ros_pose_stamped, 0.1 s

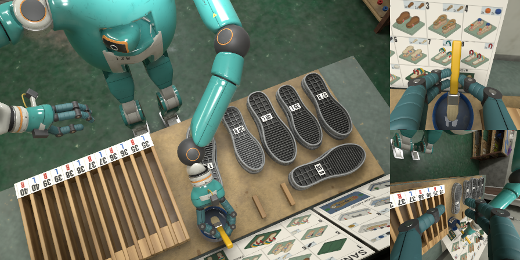R 397 -204 307, 1 71 -70, -1 70 71, 36, tips 0 -27 146, 12 26 147, -12 26 147. L 773 29 153, 86 1 -51, 1 -100 1, 10, tips 0 13 145, 12 -14 146, -12 -14 146. Base. Camera 842 -56 1118, -35 13 -93, 38 92 -2
right_pose: {position: {x: 0.3967, y: -0.2036, z: 0.3067}, orientation: {x: -0.002, y: 0.923, z: 0.385, w: 0.004}}
right_gripper: {position: 0.0362}
right_thumb: {thumb_x: 0.0000, thumb_y: -0.0273, thumb_z: 0.1458}
right_index: {index_x: 0.0115, index_y: 0.0260, index_z: 0.1468}
right_middle: {middle_x: -0.0115, middle_y: 0.0260, middle_z: 0.1468}
left_pose: {position: {x: 0.7728, y: 0.0290, z: 0.1534}, orientation: {x: -0.868, y: -0.008, z: -0.497, w: 0.000}}
left_gripper: {position: 0.0099}
left_thumb: {thumb_x: 0.0000, thumb_y: 0.0132, thumb_z: 0.1453}
left_index: {index_x: 0.0115, index_y: -0.0137, index_z: 0.1456}
left_middle: {middle_x: -0.0115, middle_y: -0.0140, middle_z: 0.1461}
base: {forward: 0.0000, left: 0.0000, turn_left: 0.000}

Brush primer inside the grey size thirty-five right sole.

right_pose: {position: {x: 0.3968, y: -0.2036, z: 0.3067}, orientation: {x: -0.002, y: 0.923, z: 0.385, w: 0.004}}
right_gripper: {position: 0.0358}
right_index: {index_x: 0.0115, index_y: 0.0257, index_z: 0.1470}
right_middle: {middle_x: -0.0115, middle_y: 0.0257, middle_z: 0.1470}
left_pose: {position: {x: 0.7728, y: 0.0286, z: 0.1202}, orientation: {x: -0.862, y: -0.010, z: -0.507, w: -0.004}}
left_gripper: {position: 0.0000}
left_thumb: {thumb_x: 0.0000, thumb_y: -0.0096, thumb_z: 0.1335}
left_index: {index_x: 0.0115, index_y: 0.0049, index_z: 0.1372}
left_middle: {middle_x: -0.0115, middle_y: 0.0039, middle_z: 0.1382}
base: {forward: -0.0001, left: 0.0000, turn_left: 0.000}
